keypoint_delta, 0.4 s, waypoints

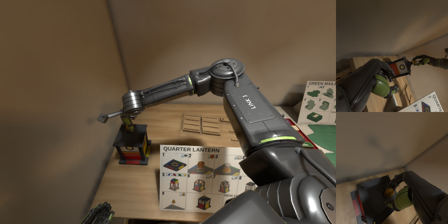R -183 450 404, 0 100 0, -57 1 82, 31, tips 15 23 125, 24 69 125, 7 70 125, -10 42 58, -22 41 53. L -203 527 95, 62 -8 78, 74 -26 -61, 26, tips 15 -27 124, 21 -67 125, 4 -67 126, -12 -68 122, -27 -70 109. Base. Camera 678, 0 66 75, 100 0 0

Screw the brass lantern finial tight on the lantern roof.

R501499500521501527474500478t500500500i500501500m500500500r500498507l501497504 L500500500497501503503498497t500500500i500500500m500500500r500501500l500500500 B500500500
